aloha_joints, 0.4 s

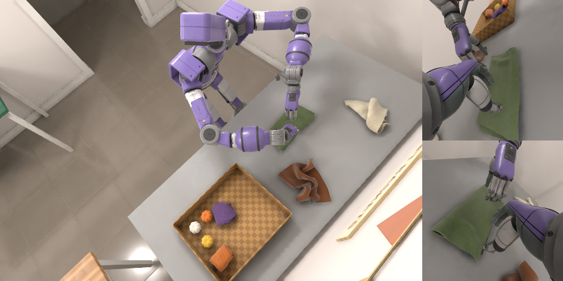R joints 97 36 -68 77 99 -69 -56, 570 -98 64, 4 0 -100, 4 100 0, 54, tips 15 12 124, 21 81 125, 4 82 125, -13 81 122. L joints 114 43 -98 110 69 -43 8, 508 40 67, 12 5 -99, -43 90 -1, 55, tips 14 -12 124, 21 -81 125, 4 -81 125, -13 -82 122. Torso joints 385. Base. Camera 818 -632 1311, -40 22 -89, 76 62 -19
[1.983, 0.747, -1.716, 1.921, 1.203, -0.755, 0.132, 0.57, 0.014, -0.012, 0.124, 0.021, -0.081, 0.125, 0.004, -0.081, 0.125, -0.013, -0.082, 0.122, 1.694, 0.627, -1.192, 1.342, 1.728, -1.204, -0.979, 0.56, 0.015, 0.012, 0.124, 0.021, 0.081, 0.125, 0.004, 0.082, 0.125, -0.013, 0.081, 0.122, 0.385, 0.000, 0.000, 0.000]

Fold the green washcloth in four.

[1.976, 0.690, -1.729, 1.881, 1.406, -0.700, -0.269, 0.57, 0.015, -0.012, 0.124, 0.021, -0.081, 0.125, 0.004, -0.081, 0.125, -0.013, -0.082, 0.122, 1.706, 0.562, -1.244, 1.386, 1.658, -1.124, -0.854, 0.57, 0.015, 0.012, 0.124, 0.021, 0.082, 0.125, 0.004, 0.082, 0.125, -0.013, 0.082, 0.122, 0.385, 0.000, 0.000, 0.000]
